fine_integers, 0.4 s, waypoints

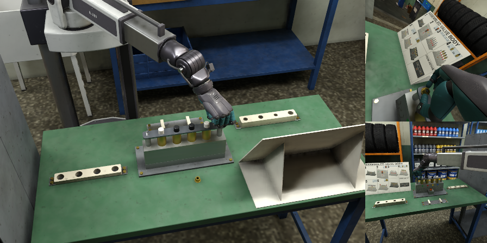R 647 430 147, 1 -1 -100, 77 63 0, 3, tips 18 31 104, 18 64 105, 7 33 81, -9 29 73, -17 30 63. Base. Camera 1531 130 1014, -72 14 -68, 21 98 -1
64690,43028,14712,13401,28298,-101,261,1818,3103,10382,1841,6401,10478,682,3326,8070,-853,2899,7298,-1741,3032,6329,0,0,0

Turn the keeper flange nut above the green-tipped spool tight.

64839,43063,14818,11268,29250,145,326,1719,3099,10384,1841,6389,10469,634,3517,8543,-850,3045,7672,-1767,3188,7020,0,-3,-1
